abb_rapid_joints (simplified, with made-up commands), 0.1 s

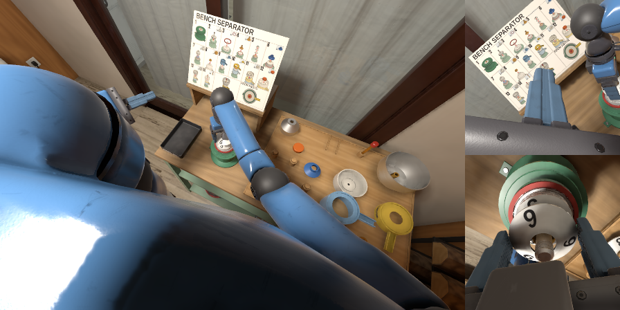R joints -51 45 53 0 -99 7, 455 252 166, -2 -1 -100, 70 -71 -1, 77. L joints 82 5 142 93 -107 103, 323 410 453, 92 -33 -21, -39 -63 -67, 0. Torso joints 687. Base. Camera 86 28 852, 40 20 -90, 45 -89 0
T_ROB_R: MoveAbsJ [-51.1,45.2,52.7,0.5,-98.9,6.8], v10, fine, tool0;
T_ROB_R: g_MoveTo 77.2;
T_ROB_L: MoveAbsJ [82.0,5.2,142.3,93.3,-106.8,103.0], v10, fine, tool0;
T_ROB_L: g_MoveTo 0.0;
Set_torso [687.3];
Set_base [0.0,0.0,0.0];

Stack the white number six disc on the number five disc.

T_ROB_R: MoveAbsJ [-51.0,44.3,53.8,0.7,-98.4,6.2], v50, fine, tool0;
T_ROB_R: g_MoveTo 73.3;
T_ROB_L: g_MoveTo 0.2;
Set_base [0.0,0.1,0.0];
